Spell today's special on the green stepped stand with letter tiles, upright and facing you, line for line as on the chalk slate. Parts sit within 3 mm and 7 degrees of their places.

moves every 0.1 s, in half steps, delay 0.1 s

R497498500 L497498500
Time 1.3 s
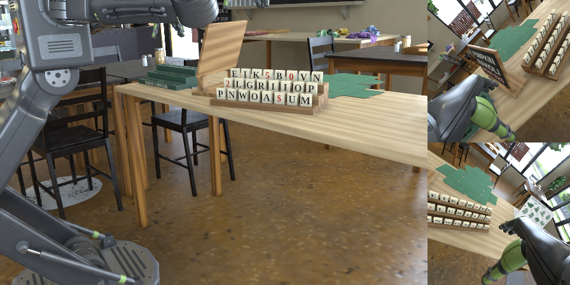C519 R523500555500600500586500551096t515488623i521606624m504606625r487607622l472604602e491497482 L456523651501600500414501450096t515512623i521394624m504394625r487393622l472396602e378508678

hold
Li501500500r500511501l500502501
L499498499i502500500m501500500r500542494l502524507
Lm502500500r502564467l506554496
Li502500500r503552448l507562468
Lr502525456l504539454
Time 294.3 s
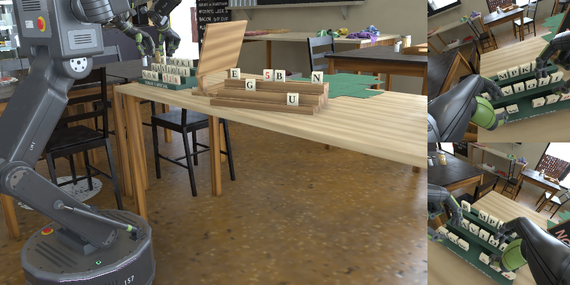C519 R443547718474594524563498577031t515524625i524570625m506569625r490541565l479539558e477476626 L419548738526594479437500422031t515476624i524431625m506431625r490459564l478461557e316515734

R463498395499486501500r500500501l500500501 L460492431499486499500l500500502
R462498398499486501500 L461496432499488499500
R466500408497486500500e516494450 L467498438500490500500
R473500427497488500500e510492461 L472496450500490500500
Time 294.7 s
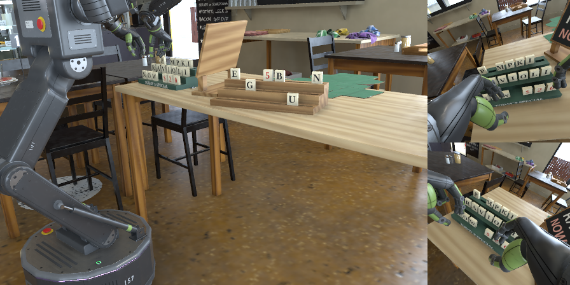C519 R435547695471594520555499583031t515524625i524570625m506569625r490541566l479539559e483475613 L411547724530594482446501416031t515476624i524431625m506431625r490459566l478461559e311515733

R483500458 L484498471
hold
hold
R500498500 L499498499
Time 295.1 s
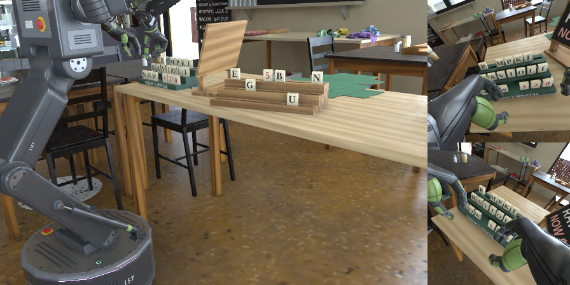C519 R432547688471594518552499586031t515524625i524570625m506569625r490541566l479539559e485474607 L408547719530594483449501414031t515476624i524431625m506431625r490459566l478461559e310516733

hold
hold
B499497500
B499492500
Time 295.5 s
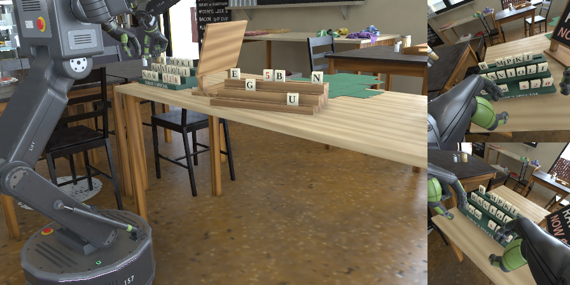C519 R432547688471594518552500586031t515524625i524570625m506569625r490541566l479539559e485474607 L408547719530594483448501414031t515476624i524431625m506431625r490459566l478461559e310516733

B498485500
B497479500
B495474500
B495469500
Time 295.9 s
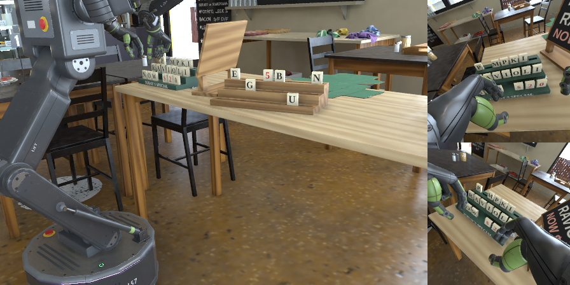C519 R437547683471594518552500586031t515524625i524570625m506569625r490541566l479539559e489474603 L413547713530594482448501414031t515476624i524431625m506431625r490459566l478461559e314516728

B494463500
B493459501
B492454501
B492450500
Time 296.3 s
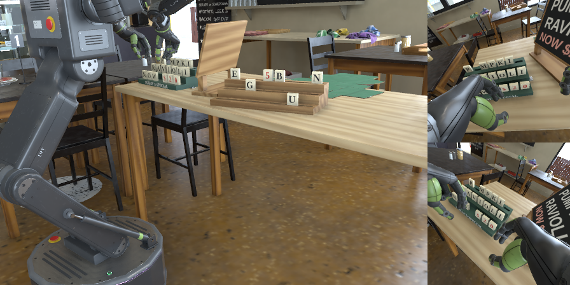C519 R448547670471594518552500586031t515524625i524570625m506569625r490541566l479539559e499474591 L423547700530594483449501414031t515476624i524431625m506431625r490459566l478461559e324516716

B491446500
B491443501
B490439501
B490437500
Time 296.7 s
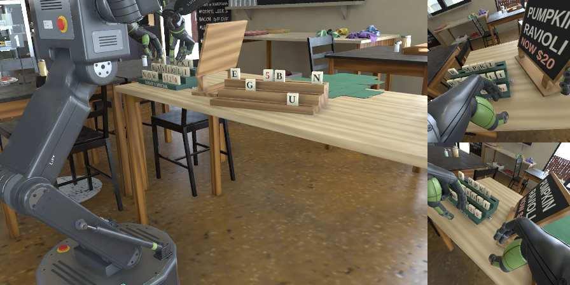C519 R464547651471594518551500586031t515524625i524570625m506569625r490541566l479539559e514474573 L439547682530594483449501414031t515476624i524431625m506431625r490459566l478461559e340516698

B489435500
B489433501
B489432501
B489431500
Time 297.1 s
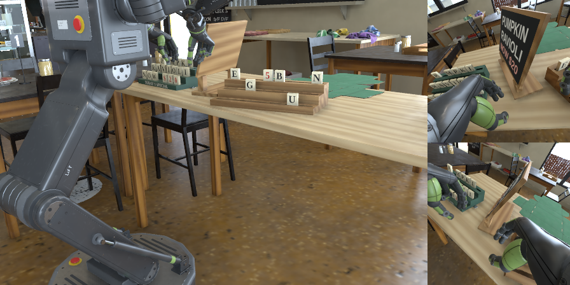C519 R483547629471594518551500586031t515524625i524570625m506569625r490541566l479539559e533474551 L458547660530594483449501414031t515476624i524431625m506431625r490459566l478461559e358516676

B488431500
B488431501
B489432501
B489434501
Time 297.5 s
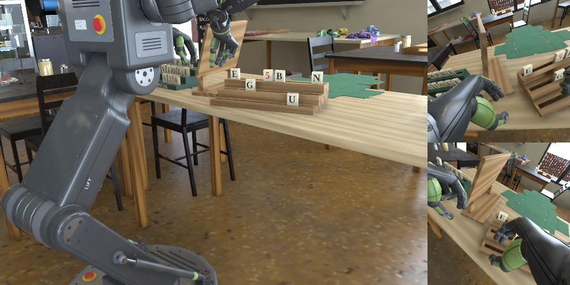C519 R503547606471594518551500586031t515524625i524570625m506569625r490541566l479539559e553474528 L479547636530594483449501414031t515476624i524431625m506431625r490459566l478461559e378516652

B490436500
B490438500
B490440500
B491444501
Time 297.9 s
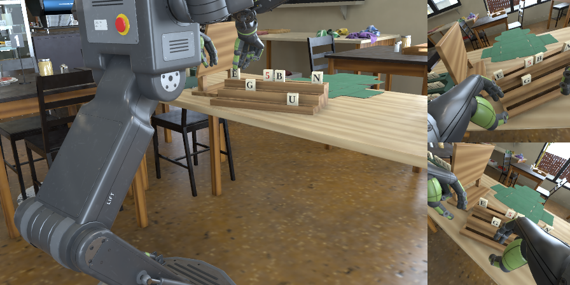C519 R522547584470594518551500586031t515524625i524570625m506569625r490541566l479539559e573474507 L497547615530594483449501414031t515476624i524431625m506431625r490459566l478461559e397516631

B492448501
B492452501
B492456500
B493461500
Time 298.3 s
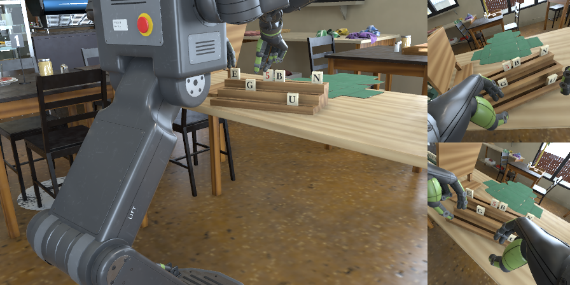C519 R537547567470594518551500586031t515524625i524570625m506569625r490541566l479539559e588474489 L512547598530594483449501414031t515476624i524431625m506431625r490459566l478461559e412516613

B495466500
B496471500
B496477500
B497483500
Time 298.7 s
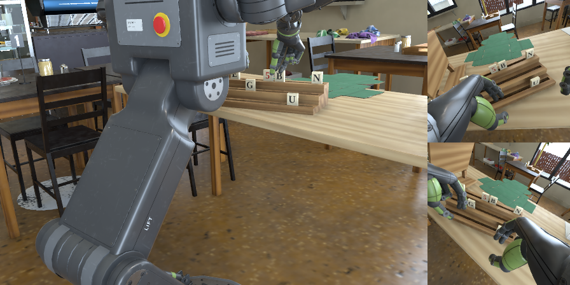C519 R546547556470594518551500586031t515524625i524570625m506569625r490541566l479539559e598474477 L522547587530594483449501414031t515476624i524431625m506431625r490459566l478461559e423516601

R494498500 B498488500
B499494500
hold
hold
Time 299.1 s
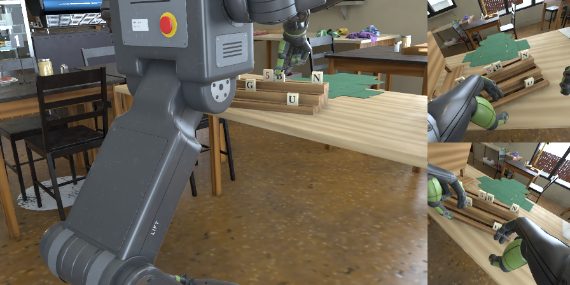C519 R549547553470594518551500586031t515524625i524570625m506569625r490541566l479539559e602474473 L525547583530594483449501414031t515476624i524431625m506431625r490459566l478461559e426516597

R513490520
R533484541
R549482561
R560488576e488484525
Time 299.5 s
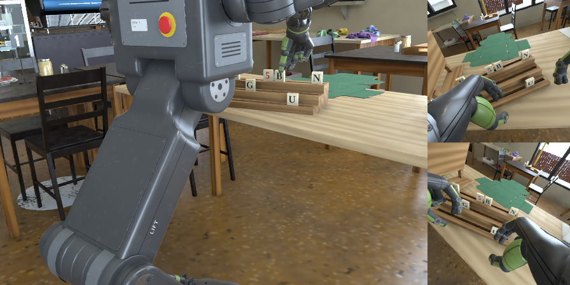C519 R553545560470594518551500586031t515524625i524570625m506569625r490541566l479539559e602473474 L524547584530594483449501414031t515476624i524431625m506431625r490459566l478461559e426516597

R565492584 L499498499
R564492586500500500500
R564494583
R565496581
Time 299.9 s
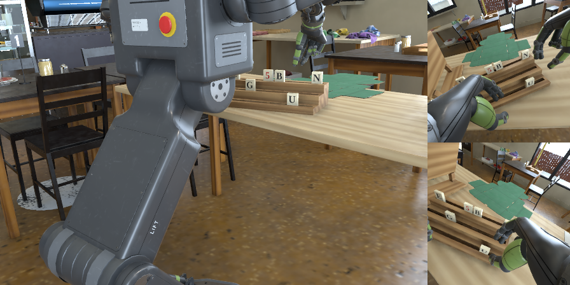C519 R568544578470594517551500586031t515524625i524570625m506569625r490541566l479539559e598471481 L524547584530594483449501414031t515476624i524431625m506431625r490459566l478461559e426516597

R565498581
R564498583 L499498499
R560502576500500500500
R552506564
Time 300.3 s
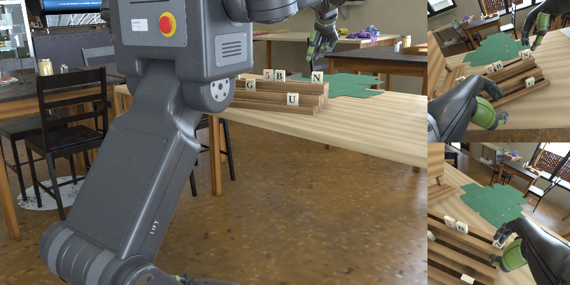C519 R582544597470594517551500586031t515524625i524570625m506569625r490541566l479539559e595476492 L524547584530594483449501414031t515476624i524431625m506431625r490459566l478461559e426516597

R530514535
R508518509
R499510496503500500500 L499498496
hold
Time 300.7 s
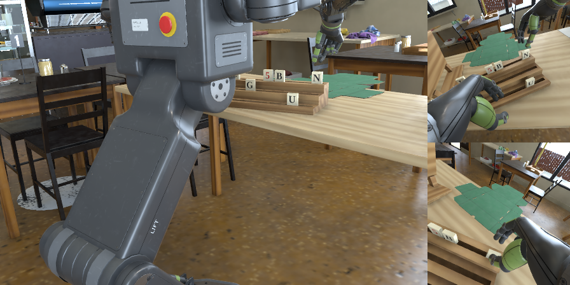C519 R587547604470594517551501586031t515524625i524570625m506569625r490541566l479539559e592484499 L524547584530594483449501414031t515476624i524431625m506431625r490459566l478461559e426516597

R500498497500500500500
hold
hold
R504520493t500506500i500495500m500495500
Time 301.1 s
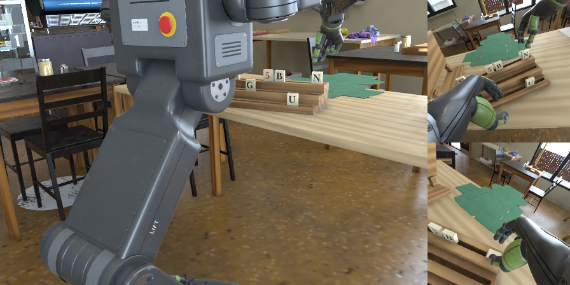C519 R587547604470594517550500586031t515524625i524570625m506569625r490541566l479539559e592484499 L524547584530594483449501414031t515476624i524431625m506431625r490459566l478461559e426516597

R509538492501500499500 L504498496
R507544493t500506500i500495500m500495500 L524498497
R503536497t500505500i500495500m500495500e496516507 L547498500501502501500
R500528497t500505500i500495500m500495500 L569500501
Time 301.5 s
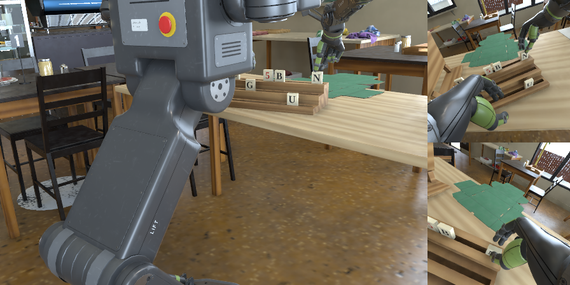C519 R588554603471594518550500586020t515529625i524565625m506564625r490541566l479539559e592488499 L526547584530594483449501414031t515476624i524431625m506431625r490459566l478461559e428517597

R500518497t500505500i500495500m500495500 L583502501
Rt500505500i500495500m500494500 L589504502
Rt500506500i500495500m500494500 L588508500
R497498497t500501499i500495500m500500499 L588514500e581504490
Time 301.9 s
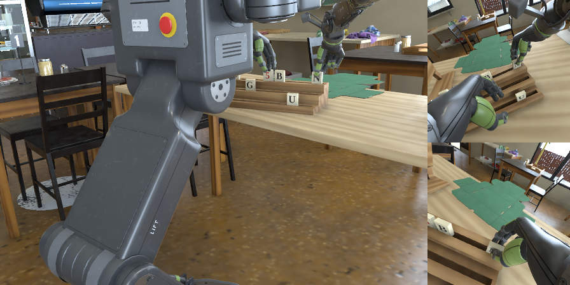C519 R589558604470594518550500586010t515534625i524559626m506558626r490541566l479539559e592490500 L546548585529594482448500414031t515476624i524431625m506431625r490459566l478461559e446520598

Rt500509497i499497499m500497498 L583520501
Rt501516494i498495497m499493496r500500497l500501498 L566534501
R499496499t502522492i498493497m499490496l501500497 L544544500
R497488497t502520493i498492497l501501497 L521540499
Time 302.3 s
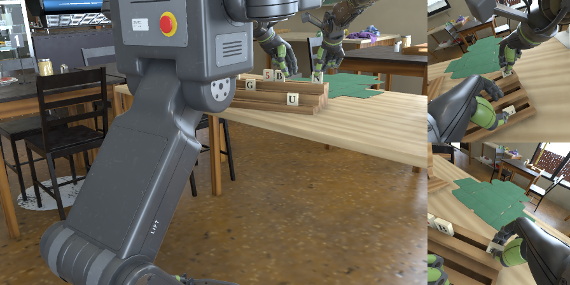C519 R589559604470594518550500586008t515536624i524558625m506558625r490541564l479539558e592489500 L562555585529594482448500414031t515476624i524431625m506431625r490459566l478461559e462521595

R497476497r500500497l501501497 L504524499
R497460497t502518493i498491496m500490495 L499510499
R497444497r500500497l500500498
R499432499r500500497l500500498
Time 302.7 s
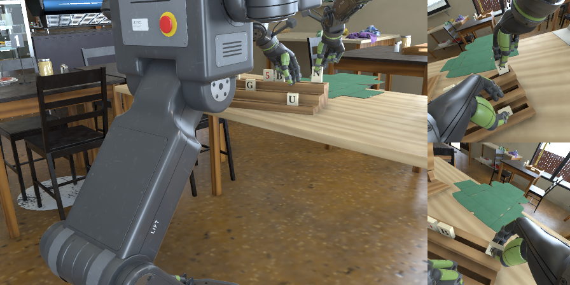C519 R588553603471594518550500586007t515536624i523558625m507558626r490541561l479540555e592487499 L564560586530594483449500414031t515476624i524431625m506431625r490459566l478461559e464525593

R502428493
R518448464i499491497r500501497l500501498
R536472433
R550488415
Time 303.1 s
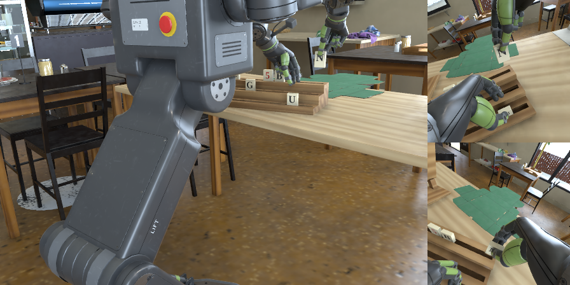C519 R591541599471594518551499586007t516536624i524558625m507558625r490541558l479540552e594480495 L564560586530594482449500414031t515476624i524431625m506431625r490459566l478461559e463525593

R551494411r499501499l500501499
R545496419e528496427
R533498436
R517498465r500501499
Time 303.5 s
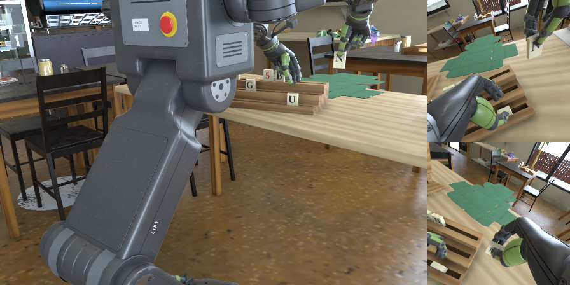C519 R602540581471594518551499586007t516536624i524558625m507558625r490542557l478542551e602478477 L564560585530594483449500414031t515476624i524431625m506431625r490459566l478461559e463525593

R503498489
hold
hold
hold
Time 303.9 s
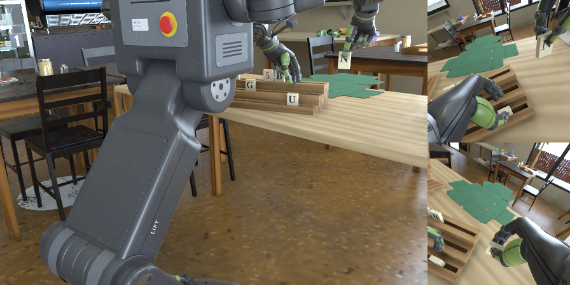C519 R604540578471594518551500586007t516536624i524558625m507558625r490543556l478542551e603478473 L564560586530594483449500414031t515476624i524431625m506431625r490459566l478461559e464525593

hold
R497498500 L496498498
R496498501
hold
hold
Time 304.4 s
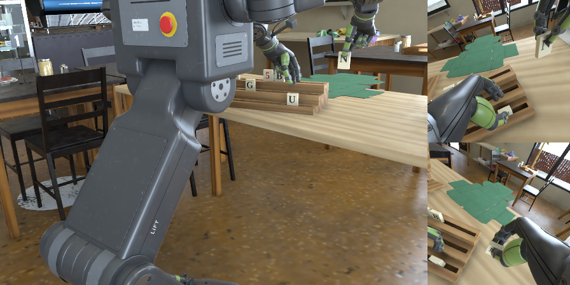C519 R604540578471594518550500586007t516536624i524558625m507558625r490543556l478542551e603478473 L564560585530594483449500414031t515476624i524431625m506431625r490459566l478461559e463525593

hold
L496518501t500495500i500505500m500505500
L497536503
L497542503i500505500m500505500
L497536500t500496500i500506500m500505500
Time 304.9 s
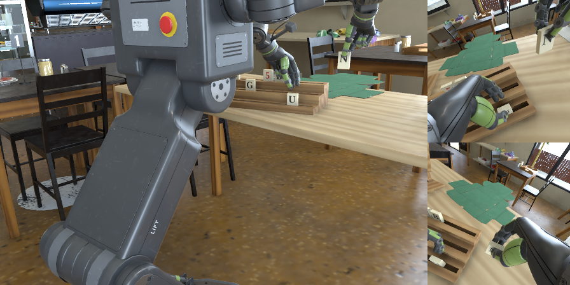C519 R604540578471594518550500586007t516536624i524558625m507558625r490543556l478542551e603478473 L564564586529594483449500414024t515473624i524434626m506434625r490459566l478461559e463527592

L497528500t500496500i500505500m500505500e500508497
L499518499i500506500m500505500
L497508500t500496500i500506500m500505500
Lt500496500i500506500m500505500
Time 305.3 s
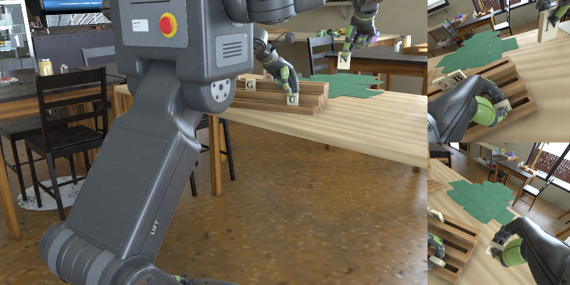C519 R604540578471594518551500586007t516536624i524558625m507558625r490543556l478542551e603479473 L564571586529594483449500414014t515469624i524440626m506440625r490459566l478461559e462529591

Li500506500m500505500
Li499503499m500501499
L499498499t500490497i498505498m500504498r500500498l501500499
L499496499t501482494i498508496m500506496r500500497l501500497
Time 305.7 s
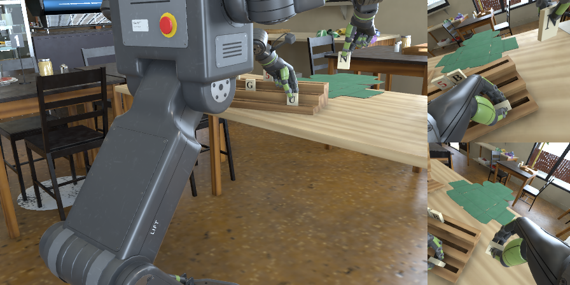C519 R604540578471594518550500586007t516536624i524558625m507558625r490543556l478542551e603479473 L564571586530594483449500414009t515468625i524444626m506444626r490459566l478461559e462530591

L499488499t502480493i498509496m500508496
L499476499i498511496m500509496r500500497
L499460499m499509496r500500497l500500498
L497448500l500500498
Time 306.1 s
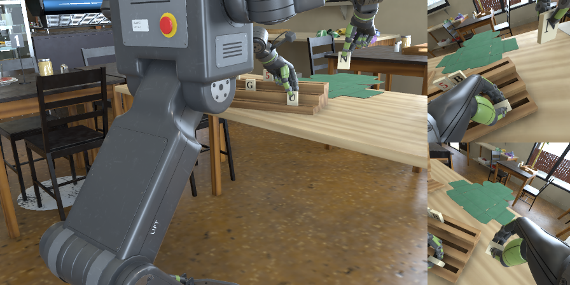C519 R604540578471594518551500586007t516536624i524558625m507558625r490543556l478542551e603479473 L564569586530594483449500414007t515466624i524444626m507444625r490459563l479461556e462529592

L497434500r500500497l500499498
R494496497 L496424501e511462512
R478494491500502500500 L484424504501502501500t502481493r500499497l500499498e497458517
R455492484500504500500 L466428510500504500500
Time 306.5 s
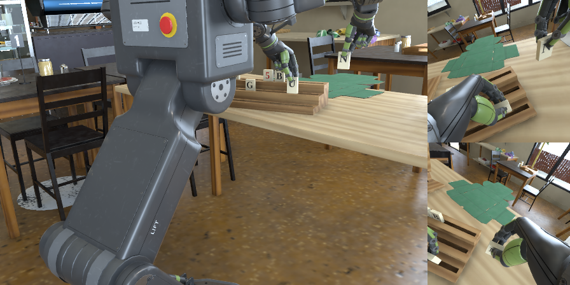C519 R603540578471594518550500586007t516536624i524558625m507558625r490543556l478542551e603478473 L563556586530594483449500414007t515466624i524445626m506444625r490459560l479460554e463523594

R431492476500506500500 L442440514499506501500
R418492470500508500500 L423454520499508501500r499499498l500499498
R413494469500508500500 L413468524500508500500
R415496470500510500500 L411478525499508499500
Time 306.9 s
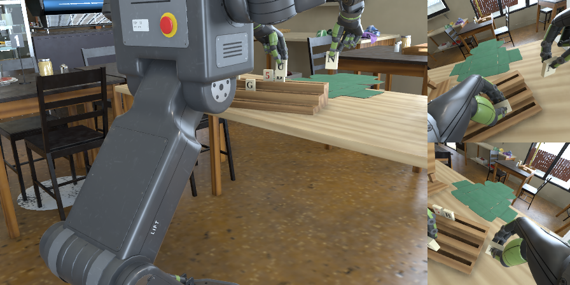C519 R591539573471594519554500584007t516536624i524558625m507558625r490543556l478542551e602472470 L552543589528594482445500416007t515466624i524445626m506444625r490458557l478459552e453516598

R415498470499510501500 L411482525497508500500e401480502
R415496470499508501500 L411488525499508501500e403476495
R416498469500508500500 L411492525500508500500
R416498469500508500500 L411494522500508500500
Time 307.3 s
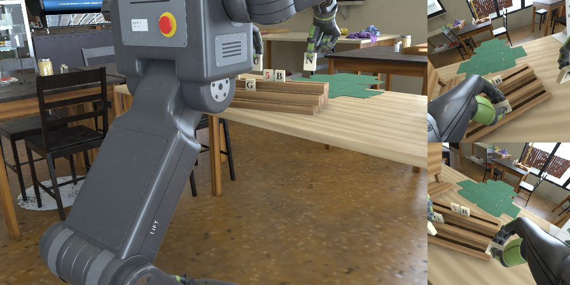C519 R572538567472594521559500580007t516536624i524558625m507558625r490543556l478542551e601469470 L533539595527594480440500420007t515466624i524445626m506444625r490458556l478458551e431512599

R425498472499506501500 L420494520499506501500
R440498477499506501500 L436496516499506501500
R468500486 L467498509
R492500494 L491498503
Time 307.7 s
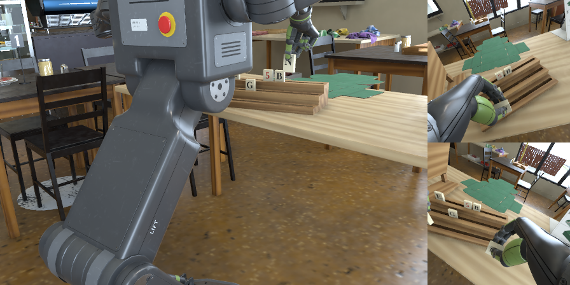C519 R556538561474594522564500577007t516536624i524558625m507558625r490543556l478542551e599468475 L515538599526594478436500423007t515466624i524445626m506444625r490458556l478458551e412508594

L501498499
R503498497
hold
hold
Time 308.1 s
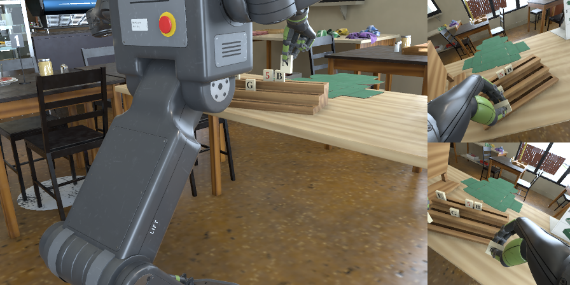C519 R555538561473594522564501577007t516536624i524558625m507558625r490543556l478542551e599468476 L514538600526594478436500423007t515466624i524445626m506444625r490458556l478458551e411508593

hold
B500504499
B500510499
B501516498
